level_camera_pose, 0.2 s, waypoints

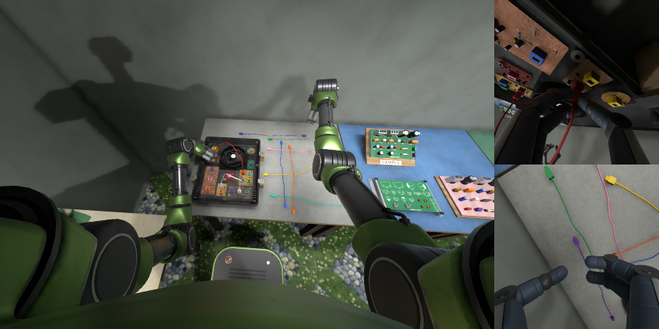R 335 652 682, -1 100 0, -37 0 -93, 23, tips 0 -20 129, 12 19 131, -12 19 131. L -169 741 510, 61 78 13, -44 20 87, 0, tips 0 8 146, 12 -12 144, -12 2 139. Base. Camera 792, 0 85 52, 100 0 0
R584663420499600500463500407023t500500500i500500500m500500500 L458685377561578513456520587000t500500500i500500500m500500500 B500500500

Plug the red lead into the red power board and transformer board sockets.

R584663421498600501462500407023t500500501i500501500 L458689377560579513455520587000t500481490i500524488m500504497
